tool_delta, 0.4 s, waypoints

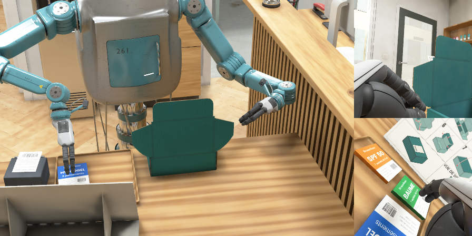R -367 1038 1451, 1 100 0, 18 0 -98, 96, tips 15 -28 113, 21 122 114, 4 122 115. L 219 985 1603, -83 49 -26, 2 50 87, 0, tips 15 -41 124, 21 -51 126, 4 -50 125. Base. Camera 1913, -1 52 85, 100 1 0

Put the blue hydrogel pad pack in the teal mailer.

R502501512500499498500t500503502i500497502m500498502 L500500500500500500500t501496499i500503500m501500500 B500500500
